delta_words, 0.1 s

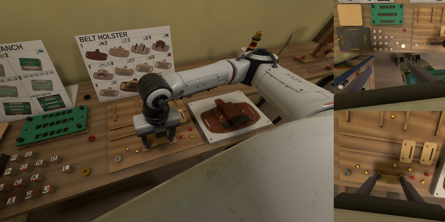R -28 443 199, 0 100 0, 96 0 30, 80. L -378 158 0, 0 100 0, 90 0 43, 128. Base. Head -25 52. Camera 473, 0 79 62, 100 0 0

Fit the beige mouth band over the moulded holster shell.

R right 4 up 31 away 2 close 10 L right 0 B500500500 E501500
